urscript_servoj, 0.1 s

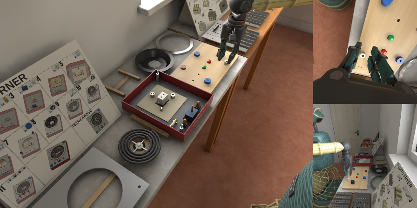R joints 158 74 25 122 -76 -84 -51, 557 -450 75, 0 0 -100, 100 -1 0, 29. Torso joints 465. Camera 355 396 664, 37 -57 -74, -83 -56 1
servoj([2.7617, 1.2897, 0.4354, 2.1363, -1.3240, -1.4685, -0.8982])
rq_move(189)
set_torso([0.465])

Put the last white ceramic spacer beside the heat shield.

servoj([2.7032, 1.3331, 0.4885, 2.1317, -1.3635, -1.4916, -0.9035])
set_torso([0.464])
